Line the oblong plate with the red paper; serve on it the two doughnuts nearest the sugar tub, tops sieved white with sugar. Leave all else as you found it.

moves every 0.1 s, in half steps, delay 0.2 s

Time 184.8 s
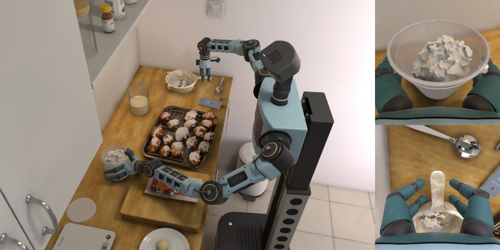C543 R526812695505600500508500400044t519469631i519530631m481531631r481469631e582739649 L419814521421541546550500587112t518581622i519420622m481420622r481581622e526778454

hold
hold
hold
hold
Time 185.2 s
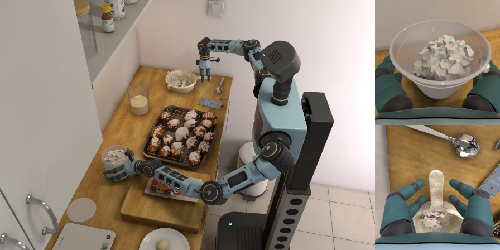C543 R526812695505600500508500400044t519469631i519530631m481531631r481469631e583739649 L419814520421541546550500587112t518581622i519420622m481420622r481581622e526778454

hold
hold
R502490497 L511494493
R502482497 L519490489
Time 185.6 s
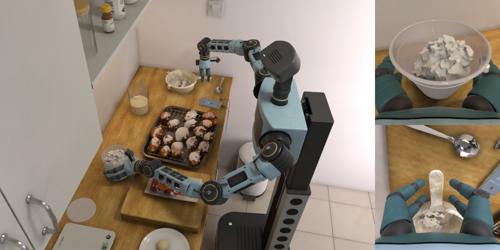C543 R526812695505600500508500400044t519469631i519530631m481531631r481469631e583739649 L419814520421541546550500587112t518581622i519420622m481420622r481581622e526778454

R505464496 L534478479
R508450493t500494500i500507500m500506500r500494500 L549470470
R517434488t500482500i500519500m500518500r500482500 L565458459
R529424479t500474500i500527500m500526500r500473500 L574452454
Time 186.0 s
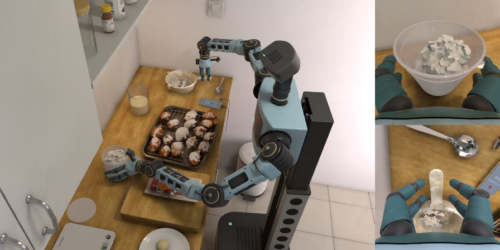C543 R526809694505600500508500400044t519469631i519530631m481531631r481469631e584738649 L422812518421541545550501587112t518581622i519420622m481420622r481581622e529780448

R547418468i500522500 L579446447500502497500
R562416460m500513500 L577440441498506496500
R573418453 L573432430495510491500
R576418448 L569426422491514488500
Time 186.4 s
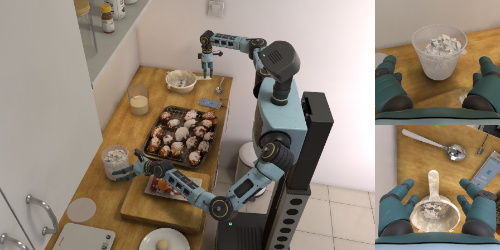C543 R530798692504600501508500400090t519446631i519552631m481553631r481447632e591736649 L432805512421541545550500587112t518581622i519420622m481420622r481581622e535782438

R572424450 L565418414487516485500
R564432454e561504484 L564414408486520482500
R549450467e540508488 L562410404485520481500
R534466476 L561410403484522478500
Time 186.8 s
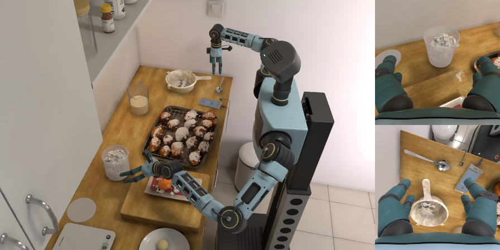C543 R542785684504600501508501400099t519442631i519557631m481558631r481442631e606735647 L444793500426547548555501583112t518581622i519420622m481420622r481581622e540773420

R520482488 L559410404484520478500
L560412407484522478500
R505496496 L556416412486520482500
R502498497 L550426423488518483500
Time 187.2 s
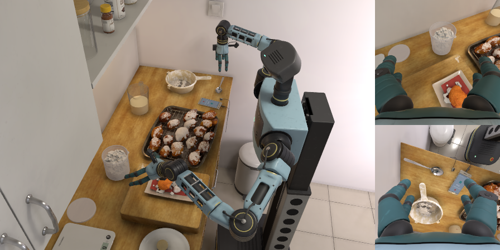C543 R548778680504600501508501400099t519442631i519558631m481558631r481442631e613736645 L454779484438560551564502577112t518581622i519420622m481420622r481581622e546757406

L540442440490514487500
L528460458493510489500
L516476477
hold
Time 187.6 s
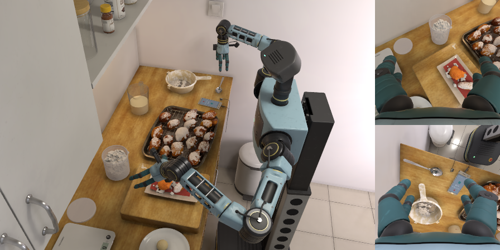C543 R548778679505600500508500400099t519442631i519558631m481558631r481442631e613736645 L463767471449569551571501570112t518581622i519420622m481420622r481581622e553747400

L504496495
hold
hold
hold
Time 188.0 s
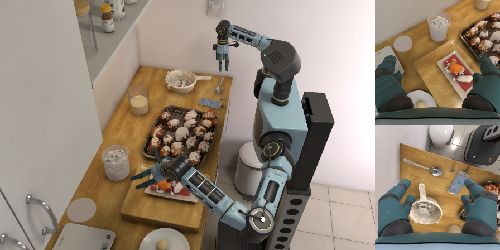C543 R548778679505600500508500400099t519442631i519558631m481558631r481442631e613736645 L465764468452571552573500568112t518581622i519420622m481420622r481581622e554745400

hold
hold
hold
hold
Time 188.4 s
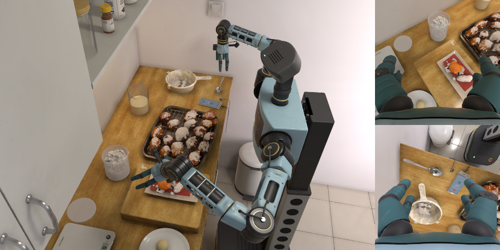C543 R548778679505600500508500400099t519442631i519558631m481558631r481442631e613736645 L465764468452571552573500568112t518581622i519420622m481420622r481581622e554745400

hold
hold
hold
hold
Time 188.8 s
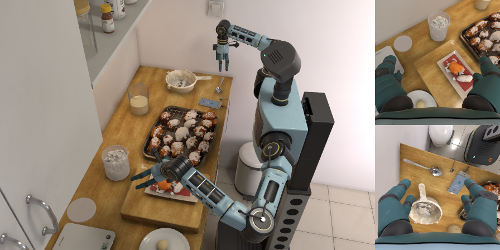C543 R548778679505600500508500400099t519442631i519558631m481558631r481442631e613736645 L465764468452571552573500568112t518581622i519420622m481420622r481581622e554745400

hold
hold
hold
hold
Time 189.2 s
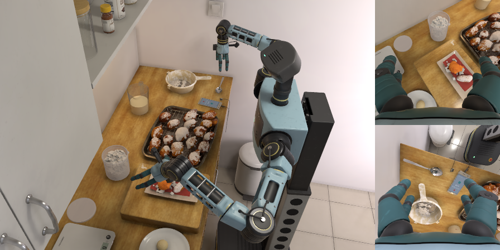C543 R548778679505600500508500400099t519442631i519558631m481558631r481442631e613736645 L465764468452571552573500568112t518581622i519420622m481420622r481581622e554745400

hold
hold
hold
hold
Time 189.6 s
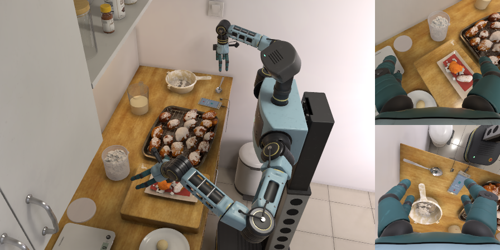C543 R548778679505600500508500400099t519442631i519558631m481558631r481442631e613736645 L465764468452571552573500568112t518581622i519420622m481420622r481581622e554745400

hold
hold
hold
hold
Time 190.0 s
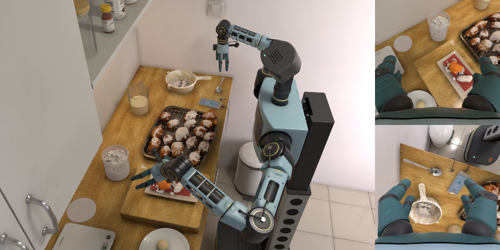C543 R548778679505600500508500400099t519442631i519558631m481558631r481442631e613736645 L465764468452571552573500568112t518581622i519420622m481420622r481581622e554745400

hold
hold
hold
hold
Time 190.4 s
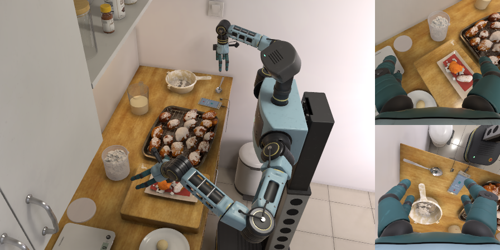C543 R548778679505600500508500400099t519442631i519558631m481558631r481442631e613736645 L465764468452571552573500568112t518581622i519420622m481420622r481581622e554745400

done
